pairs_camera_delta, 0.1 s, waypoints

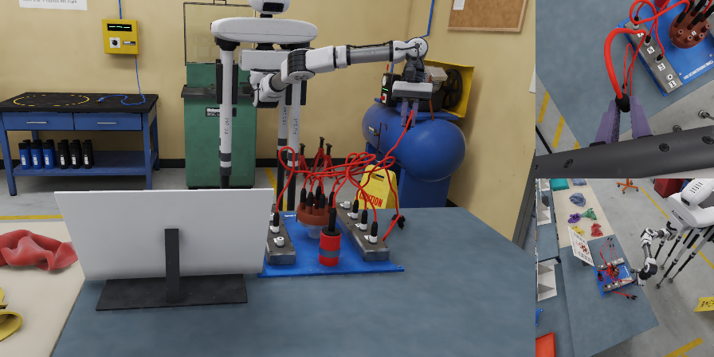R 428 -169 1312, -11 99 -2, -98 -11 18, 16. Base. Camera 605, 4 -94 -33

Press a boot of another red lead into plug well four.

position x=+33 y=-53 z=-21 rotation rx=-9.7 ry=-7.4 rz=-1.3 grip=-16 | base forward=+0 left=+0 turn_left=+0.0
